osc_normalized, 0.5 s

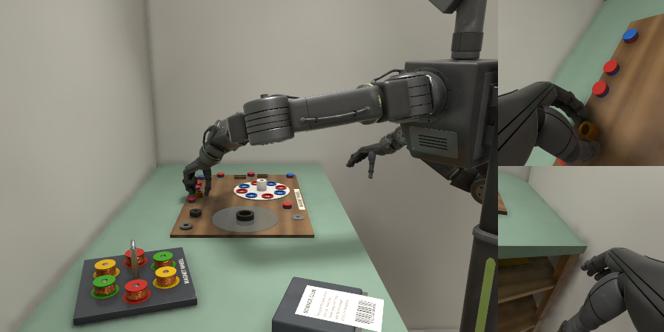R 431 -146 13, 20 29 -93, 98 -5 20, 81, tips 13 -10 103, 18 89 104, 3 90 105, -11 90 102, -24 88 86. L 575 429 28, 0 -1 -100, -93 -37 0, 33, tips 13 -16 105, 20 -61 106, 5 -62 105, -8 -34 56, -18 -33 50. Base. Camera -411 1044 430, 75 -61 -27, -63 -77 -1

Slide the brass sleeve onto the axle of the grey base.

[0.000, 0.000, 0.000, 0.000, 0.000, 0.000, -1.00, 0.000, 0.000, 0.000, 0.000, 0.000, 0.000, 0.000, 0.000, 0.000, 0.000, 0.000, 0.000, 0.000, 0.000, 0.000, 0.000, 0.000, 0.000, 0.000, 0.000, 0.000, 0.30, 0.000, -0.004, 0.000, 0.000, 0.001, 0.000, 0.000, -0.001, 0.000, 0.000, 0.001, 0.002, 0.003, -0.001, 0.001, 0.000, 0.000, 0.000]
